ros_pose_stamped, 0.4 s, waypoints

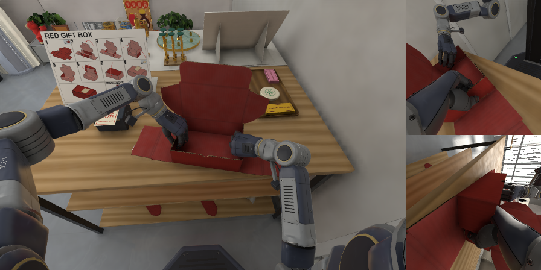R 497 -163 29, 74 -15 -66, 9 99 -12, 0, tips 15 39 124, 21 52 126, 6 50 123, -13 46 121, -28 49 109. L 501 76 35, -9 1 -100, 36 93 -2, 0, tips 16 -42 124, 22 -54 125, 3 -53 126, -12 -46 119, -28 -50 109. Base. Head -3 52. Camera 105 -3 594, 62 -3 -79, -5 -100 0
right_pose: {position: {x: 0.4966, y: -0.1630, z: 0.0285}, orientation: {x: 0.014, y: 0.911, z: -0.075, w: 0.405}}
right_gripper: {position: 0.0000}
right_thumb: {thumb_x: 0.0148, thumb_y: 0.0391, thumb_z: 0.1236}
right_index: {index_x: 0.0210, index_y: 0.0518, index_z: 0.1260}
right_middle: {middle_x: 0.0059, middle_y: 0.0497, middle_z: 0.1233}
right_ring: {ring_x: -0.0128, ring_y: 0.0464, ring_z: 0.1211}
right_little: {little_x: -0.0280, little_y: 0.0490, little_z: 0.1092}
left_pose: {position: {x: 0.5012, y: 0.0759, z: 0.0350}, orientation: {x: -0.185, y: -0.982, z: 0.001, w: 0.045}}
left_gripper: {position: 0.0000}
left_thumb: {thumb_x: 0.0160, thumb_y: -0.0421, thumb_z: 0.1241}
left_index: {index_x: 0.0219, index_y: -0.0541, index_z: 0.1248}
left_middle: {middle_x: 0.0030, middle_y: -0.0528, middle_z: 0.1256}
left_ring: {ring_x: -0.0115, ring_y: -0.0456, ring_z: 0.1193}
left_little: {little_x: -0.0281, little_y: -0.0502, little_z: 0.1092}
base: {forward: 0.0000, left: 0.0000, turn_left: 0.000}
head: {pan: -0.048, tilt: 0.907}

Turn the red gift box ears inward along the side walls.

right_pose: {position: {x: 0.4971, y: -0.1636, z: 0.0186}, orientation: {x: 0.012, y: 0.919, z: -0.074, w: 0.387}}
right_thumb: {thumb_x: 0.0190, thumb_y: 0.0736, thumb_z: 0.1051}
right_index: {index_x: 0.0185, index_y: 0.0279, index_z: 0.1140}
right_middle: {middle_x: 0.0053, middle_y: 0.0419, middle_z: 0.1192}
right_ring: {ring_x: -0.0117, ring_y: 0.0423, ring_z: 0.1192}
left_pose: {position: {x: 0.5017, y: 0.0786, z: 0.0286}, orientation: {x: -0.185, y: -0.982, z: -0.002, w: 0.043}}
left_thumb: {thumb_x: 0.0145, thumb_y: -0.0742, thumb_z: 0.1070}
left_index: {index_x: 0.0198, index_y: -0.0364, index_z: 0.1165}
left_middle: {middle_x: 0.0050, middle_y: -0.0338, middle_z: 0.1126}
left_ring: {ring_x: -0.0117, ring_y: -0.0451, ring_z: 0.1190}
left_little: {little_x: -0.0280, little_y: -0.0501, little_z: 0.1092}
base: {forward: -0.0001, left: 0.0000, turn_left: 0.000}
